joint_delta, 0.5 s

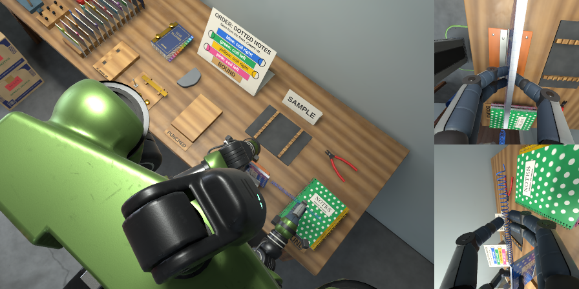R joints -61 -32 94 -115 -69 -57, 370 -112 170, 87 0 -49, -49 -4 -87, 8, tips 0 -13 145, 12 12 146, -12 12 146. L joints -22 -21 113 -15 -54 -155, 375 125 136, 0 -1 -100, 100 -3 0, 2, tips 0 15 144, 12 -4 145, -12 -4 145. Torso joints 826. Base. Camera 33 -53 1336, 26 23 -94, 65 -76 -1

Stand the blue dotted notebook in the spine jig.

R484511496510491490492t500507497i500496499m500494498 L499500500499501501498t500480490i500513494m500514493 B500500500
